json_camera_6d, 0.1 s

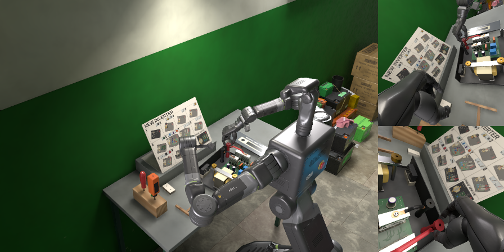R 230 105 2054, 1 82 57, -100 -1 2, 11, tips 13 29 124, 15 64 125, 7 44 63, -10 42 56, -22 42 51. L 11 174 1671, 1 82 58, 0 58 -82, 19, tips 15 -23 124, 15 -71 125, 6 -43 74, -10 -40 66, -22 -39 59. Base. Camera 1375, -1 -82 -57
{"right": {"position": [0.230, 0.105, 2.054], "rotation": [-0.017, 0.570, -0.821, -1.000, -0.005, 0.017], "gripper": 0.011, "thumb": [0.013, 0.029, 0.124], "index": [0.015, 0.064, 0.125], "middle": [0.007, 0.044, 0.063], "ring": [-0.010, 0.042, 0.056], "little": [-0.022, 0.042, 0.051]}, "left": {"position": [0.011, 0.174, 1.671], "rotation": [1.000, -0.001, -0.007, -0.005, 0.578, -0.816], "gripper": 0.019, "thumb": [0.015, -0.023, 0.124], "index": [0.015, -0.071, 0.125], "middle": [0.006, -0.043, 0.074], "ring": [-0.010, -0.040, 0.066], "little": [-0.022, -0.039, 0.059]}, "base": [0.000, 0.000, 0.000]}

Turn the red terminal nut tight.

{"right": {"position": [0.230, 0.106, 2.053], "rotation": [-0.012, 0.573, -0.820, -1.000, 0.000, 0.015], "gripper": 0.000, "thumb": [0.016, 0.037, 0.122], "index": [0.017, 0.056, 0.123], "middle": [0.007, 0.045, 0.063], "ring": [-0.010, 0.043, 0.056], "little": [-0.021, 0.041, 0.051]}, "left": {"position": [0.011, 0.174, 1.671], "rotation": [1.000, -0.002, -0.007, -0.005, 0.578, -0.816], "gripper": 0.019, "thumb": [0.016, -0.023, 0.124], "index": [0.015, -0.071, 0.125], "middle": [0.006, -0.044, 0.074], "ring": [-0.010, -0.040, 0.066], "little": [-0.021, -0.039, 0.060]}, "base": [0.000, 0.000, 0.000]}
